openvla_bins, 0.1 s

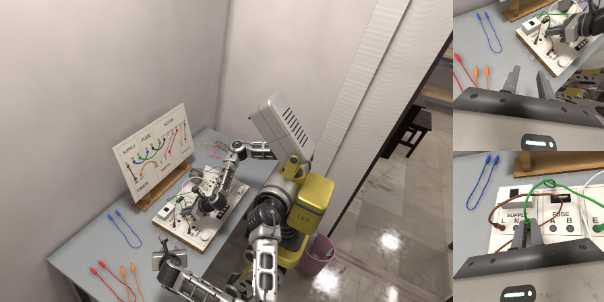R -194 281 1286, -76 33 56, 31 -58 76, 11. L -207 361 1011, -21 2 98, 98 -2 21, 36. Base. Camera 1960, 12 -76 -63

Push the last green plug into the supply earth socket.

129 128 128 124 133 121 0 128 128 128 128 128 128 83 128 128 128
